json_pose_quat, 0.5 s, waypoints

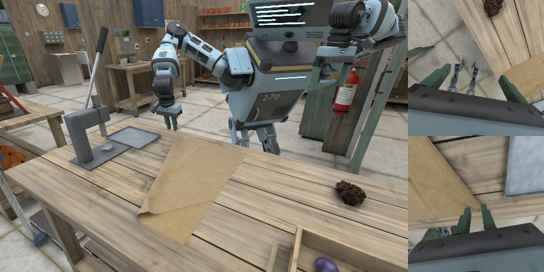R 120 -568 79, -12 10 -99, -64 -77 0, 24. L 429 -48 311, 0 0 -100, 0 -100 0, 110. Camera 994 -653 464, -86 24 -45, 27 96 -1
{"right": {"position": [0.120, -0.568, 0.079], "rotation": [0.029, -0.937, 0.339, 0.074], "gripper": 0.024}, "left": {"position": [0.429, -0.048, 0.311], "rotation": [0.000, -1.000, 0.000, 0.000], "gripper": 0.110}}

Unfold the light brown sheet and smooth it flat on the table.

{"right": {"position": [0.326, -0.553, 0.086], "rotation": [-0.003, -0.984, 0.175, -0.028]}}
